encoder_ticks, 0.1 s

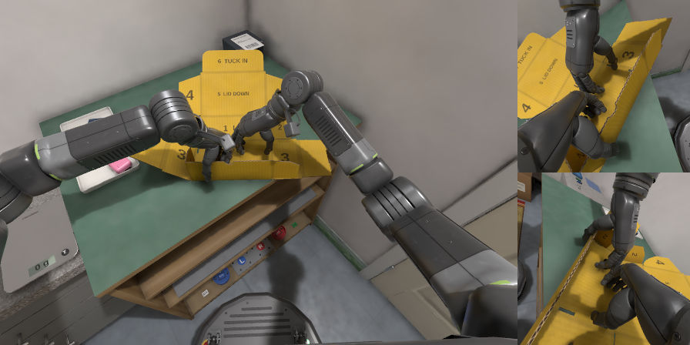R joints 52 10 -37 76 62 -85 -44, 518 -15 862, 0 0 -100, 12 99 0, 54, tips 15 13 124, 21 81 126, 4 83 126, -13 81 121, -28 84 110. L joints 70 37 -77 105 57 -73 37, 462 82 865, -18 11 -98, -84 50 21, 63, tips 15 -5 124, 21 -82 126, 5 -85 125, -13 -86 122, -26 -81 111. Torso joints 284. Base. Head -2 52. Camera 86 -15 1365, 58 -1 -82, -4 -100 -1
2638,2160,1623,2911,2757,1078,1544,54,15,13,124,21,81,126,4,83,126,-13,81,121,-28,84,110,2841,2467,1177,3248,2702,1214,2471,63,15,-5,124,21,-82,126,5,-85,125,-13,-86,122,-26,-81,111,284,0,0,2048,2025,2640

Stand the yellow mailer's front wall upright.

2665,2176,1640,2961,2776,1029,1590,45,16,24,123,21,76,125,4,81,125,-13,81,121,-28,83,110,2834,2460,1167,3227,2709,1213,2460,60,14,-14,125,22,-90,126,5,-87,126,-13,-86,122,-28,-88,109,283,0,0,2048,2024,2640
